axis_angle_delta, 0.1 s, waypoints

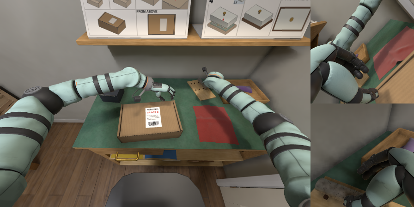R 726 -362 62, 62 18 -76, 28 -96 0, 41, tips 13 13 104, 18 66 105, 4 66 105. L 496 -62 144, 2 -39 -92, -3 92 -39, 29, tips 12 -19 104, 18 -60 105, 3 -60 105. Base. Head 0 43. Camera 155 -1 538, 62 0 -79, 0 -100 0

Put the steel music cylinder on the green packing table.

right position: 1.7 0.5 -2.6; rotation: -0.41 0.36 0.84 0.8; gripper: 4.1; thumb: 0.0 0.1 0.0; index: 0.0 0.0 0.0; middle: 0.0 -0.1 0.0
left position: 0.0 0.0 0.0; rotation: -0.22 0.18 0.96 0.9; gripper: 2.9; thumb: 0.0 -0.1 0.0; index: 0.0 0.1 0.0; middle: 0.0 0.0 0.0
base: 0.0 0.0 0.0
head: -0.1 -0.1
